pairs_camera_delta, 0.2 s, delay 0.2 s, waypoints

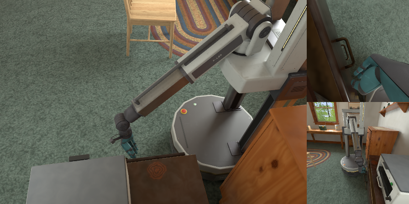R -108 284 1316, 50 85 14, -41 9 91, 12, tips 16 33 123, 21 60 122, 4 60 123, -13 60 120, -27 61 108. Camera 1769, 2 -60 -80

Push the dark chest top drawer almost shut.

position x=-9 y=-72 z=+15 rotation rx=+0.3 ry=-0.5 rz=+0.1 grip=+30 thumb thumb_x=-1 thumb_y=-15 thumb_z=-1 index index_x=+0 index_y=+18 index_z=+1 middle middle_x=+0 middle_y=+18 middle_z=+0 ring ring_x=+0 ring_y=+17 ring_z=+0 little little_x=-1 little_y=+17 little_z=-1
